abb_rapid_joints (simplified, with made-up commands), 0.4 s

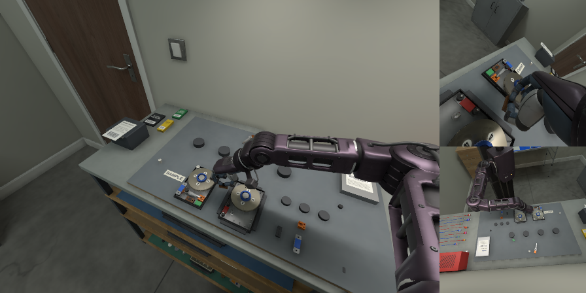R joints 85 43 -99 110 81 -43 3, 465 -33 903, 0 0 -100, 41 91 0, 0, tips 14 29 91, 17 47 92, 6 38 53, -9 35 47, -18 35 43. Torso joints 643. Base. Camera 134 -6 1370, 73 -3 -68, -5 -100 0
MoveAbsJ [85.4,43.0,-98.6,110.2,80.7,-43.5,3.0], v10, fine, tool0;
g_MoveTo 0.5;
Set_thumb [13.6,29.3,90.9];
Set_index [17.2,46.7,92.4];
Set_middle [5.6,38.0,52.7];
Set_ring [-8.7,35.2,46.9];
Set_little [-18.3,34.9,42.5];
Set_torso [643.4];
Set_base [0.0,0.0,0.0];

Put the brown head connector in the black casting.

MoveAbsJ [84.6,38.1,-97.9,110.8,83.4,-43.9,-2.1], v150, fine, tool0;
Set_thumb [16.7,36.3,86.9];
Set_index [17.2,39.7,87.4];
Set_middle [5.6,38.0,52.6];
Set_ring [-8.8,35.4,46.7];
Set_little [-17.9,34.9,42.4];
Set_base [0.0,0.1,0.0];
